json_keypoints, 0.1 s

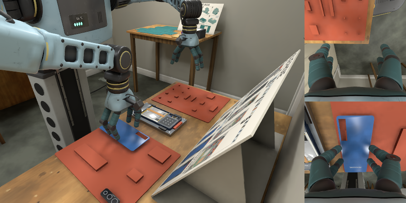R 321 -128 34, 0 0 -100, -24 -97 0, 61, tips 19 -38 131, 19 39 131, -19 38 131, -19 -39 131. L 373 304 110, 0 -1 -100, -98 21 0, 112, tips 18 66 131, 19 -66 131, -19 -66 131, -19 66 131. Base. Camera 625 -497 405, -41 76 -51, 88 47 -2
{"right": {"points": [321.1, -128.5, 153.8, 330.8, -89.0, 33.9, 311.2, -167.5, 33.7], "thumb": [18.6, -38.4, 131.3], "index": [18.6, 38.7, 131.3], "middle": [-18.6, 38.2, 130.7], "ring": [-18.6, -38.5, 130.9]}, "left": {"points": [373.2, 304.8, 230.2, 308.9, 317.5, 110.0, 437.8, 290.4, 110.3], "thumb": [18.5, 65.9, 131.1], "index": [18.6, -66.1, 131.0], "middle": [-18.6, -66.3, 131.1], "ring": [-18.6, 66.1, 131.1]}, "base": [0.0, 0.0, 0.000]}

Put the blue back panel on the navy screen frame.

{"right": {"points": [320.0, -128.9, 144.2, 329.9, -89.2, 24.4, 310.4, -167.7, 24.1], "thumb": [18.5, -38.9, 131.0], "index": [18.6, 39.3, 131.1], "middle": [-18.6, 38.6, 131.1], "ring": [-18.6, -39.0, 131.1]}, "left": {"points": [373.3, 304.6, 230.1, 309.0, 317.5, 110.0, 437.8, 290.3, 110.2], "thumb": [18.5, 66.1, 131.1], "index": [18.6, -65.9, 130.8], "middle": [-18.6, -65.7, 130.9], "ring": [-18.6, 65.5, 131.0]}, "base": [-0.2, -0.1, 0.000]}
